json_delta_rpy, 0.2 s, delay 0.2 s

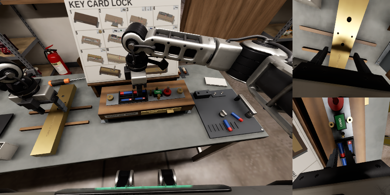R 423 20 111, 0 0 -100, -99 -11 0, 23. L 369 380 57, 0 0 -100, 10 -99 0, 80. Base. Head -1 53. Camera 114 -2 468, 60 -1 -80, -2 -100 0

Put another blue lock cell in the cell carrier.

{"right": {"position": {"x": -0.3, "y": 0.0, "z": 5.0}, "grip": 0.25}}
